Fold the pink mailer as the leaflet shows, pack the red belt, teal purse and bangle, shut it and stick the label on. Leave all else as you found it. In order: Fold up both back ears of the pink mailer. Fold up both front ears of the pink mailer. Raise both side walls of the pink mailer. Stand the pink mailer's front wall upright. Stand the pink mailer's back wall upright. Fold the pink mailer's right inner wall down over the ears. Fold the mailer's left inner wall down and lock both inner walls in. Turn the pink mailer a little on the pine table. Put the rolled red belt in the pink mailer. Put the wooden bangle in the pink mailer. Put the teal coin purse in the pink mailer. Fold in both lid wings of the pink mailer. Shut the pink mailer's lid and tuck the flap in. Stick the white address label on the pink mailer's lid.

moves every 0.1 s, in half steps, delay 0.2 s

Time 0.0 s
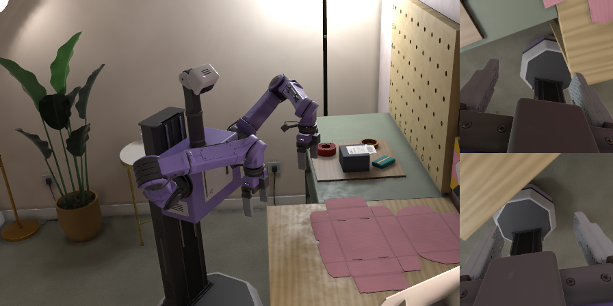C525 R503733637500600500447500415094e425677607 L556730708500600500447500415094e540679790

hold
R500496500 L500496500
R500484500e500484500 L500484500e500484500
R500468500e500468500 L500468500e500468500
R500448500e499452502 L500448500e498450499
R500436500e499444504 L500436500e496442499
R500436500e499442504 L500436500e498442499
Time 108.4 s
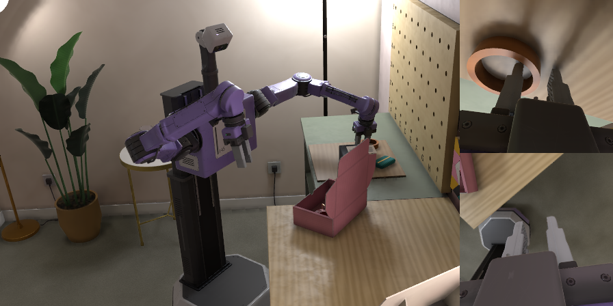C525 R497682618515598490450499413028e416668636 L629762805495596526402500478034e567694842

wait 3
L499492502
L500482500
L500454500
L500418500
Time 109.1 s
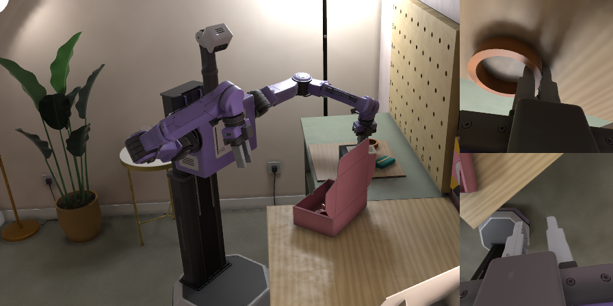C525 R497682618515598490450499413028e416668636 L629762805494596526402500478010e567694843

L495392485
L487380461500502500500
L473400425
L460432386500504500500
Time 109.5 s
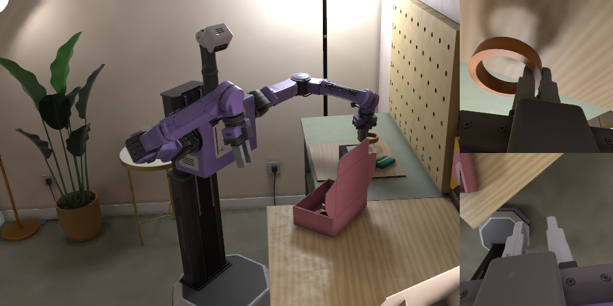C525 R497682618515598490450499413028e416668636 L629754805495597525402501478010e566694843

L449466359499506502500e536436439
L445488342499506502500e540434423
L440498336499506502500e540436411
L440504332e539438397
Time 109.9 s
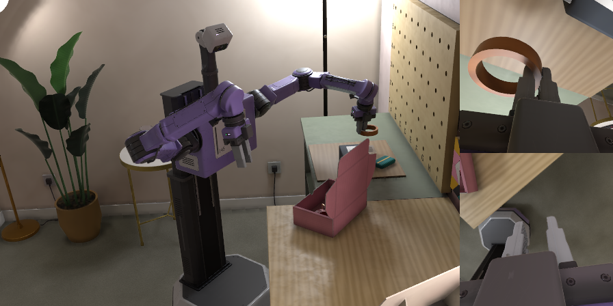C525 R497681618515598490450499413028e416668636 L624739791495597526402501480010e570686838

L438504331497506501500e534442387
L438504331497506501500e530448377
L438504331498506499500e524456370
L440504332498506499500e518466363
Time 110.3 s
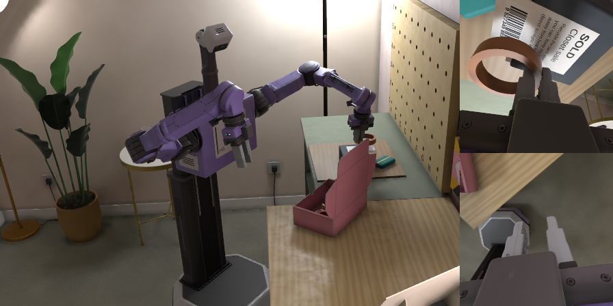C525 R497681618515598490450499413028e416668636 L617738769496596527402500482010e576676823

L438504331498506499500e509474358
L438504331497506501500e500484354
L433504333497506501500e490490353
L428506336e481498354
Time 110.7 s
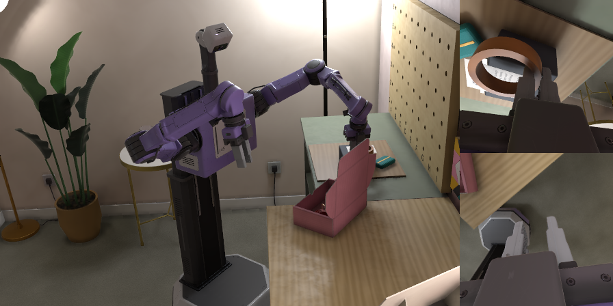C525 R497682618515598490450499413028e416668636 L606739739497596527401501486010e579669802

L417506340498504499500e470502358
L409508346498504499500e463508362
L398508352e454512369
L392510356497504501500e445518374
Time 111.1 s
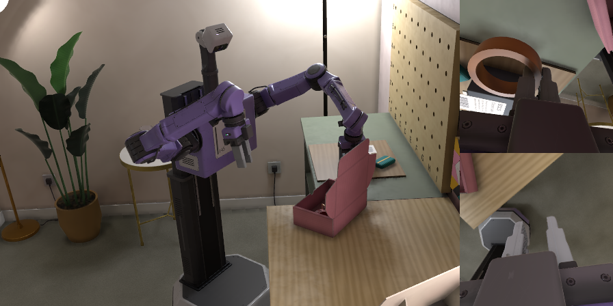C525 R497682618515598490450499413028e416668636 L597739717497596527401500488010e577668779

L393510370497504501500e440520383
L406508387e440522398
L429506415e451518426
L457504449e470514456
